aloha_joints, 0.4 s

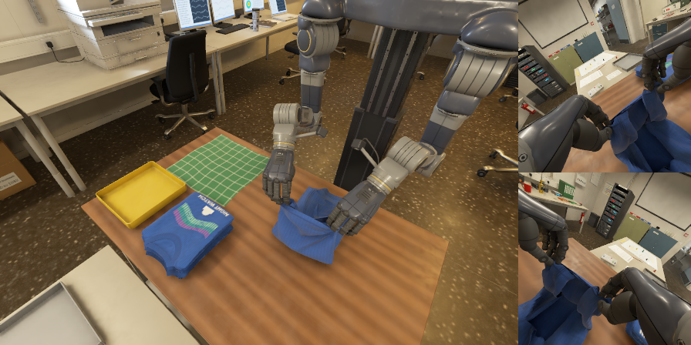R joints -69 3 56 116 11 -71 -1, 441 -47 970, 10 25 -96, 94 29 18, 0, tips 16 43 122, 21 58 125, 4 59 124, -13 55 122, -27 57 109. L joints 5 -5 -15 122 7 -70 6, 428 98 971, 14 -23 -96, -98 11 -17, 0, tips 17 -44 122, 21 -57 125, 4 -55 125, -13 -51 122, -27 -53 109. Torso joints 668. Base. Camera 866 194 1514, -57 -46 -68, -63 77 1
[0.090, -0.088, -0.255, 2.137, 0.126, -1.220, 0.100, 0.00, 0.017, -0.044, 0.122, 0.021, -0.057, 0.125, 0.004, -0.055, 0.125, -0.013, -0.051, 0.122, -0.027, -0.053, 0.109, -1.212, 0.054, 0.973, 2.029, 0.194, -1.245, -0.011, 0.00, 0.016, 0.043, 0.122, 0.021, 0.058, 0.125, 0.004, 0.059, 0.124, -0.013, 0.055, 0.122, -0.027, 0.057, 0.109, 0.668, 0.000, 0.000, 0.000]

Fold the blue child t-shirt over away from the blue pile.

[0.090, -0.012, -0.256, 2.075, 0.138, -1.229, 0.113, 0.00, 0.017, -0.054, 0.118, 0.020, -0.049, 0.122, 0.004, -0.052, 0.124, -0.013, -0.051, 0.122, -0.027, -0.053, 0.109, -1.210, 0.180, 1.064, 1.966, 0.175, -1.271, -0.143, 0.00, 0.017, 0.053, 0.118, 0.020, 0.049, 0.122, 0.004, 0.057, 0.123, -0.013, 0.055, 0.122, -0.027, 0.057, 0.109, 0.668, -0.019, 0.001, 0.001]
